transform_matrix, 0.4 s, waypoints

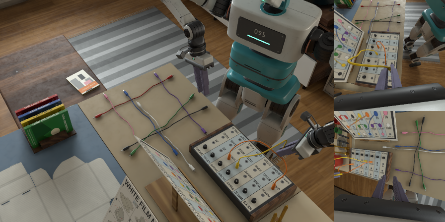R 387 -88 257, 10 31 -95, -30 -89 -33, 26. L 424 293 202, -3 -50 -87, -100 6 1, 11. Base. Camera 1320 452 1325, -53 -41 -75, -62 79 0
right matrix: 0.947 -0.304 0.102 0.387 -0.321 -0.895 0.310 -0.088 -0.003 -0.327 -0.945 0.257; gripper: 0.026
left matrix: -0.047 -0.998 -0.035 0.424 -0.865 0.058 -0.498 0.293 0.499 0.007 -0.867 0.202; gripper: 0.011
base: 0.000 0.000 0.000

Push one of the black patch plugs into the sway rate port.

right matrix: 0.945 -0.324 0.031 0.376 -0.326 -0.941 0.096 -0.158 -0.001 -0.101 -0.995 0.184; gripper: 0.017
left matrix: -0.050 -0.998 -0.026 0.424 -0.865 0.056 -0.498 0.293 0.499 -0.002 -0.867 0.122; gripper: 0.000
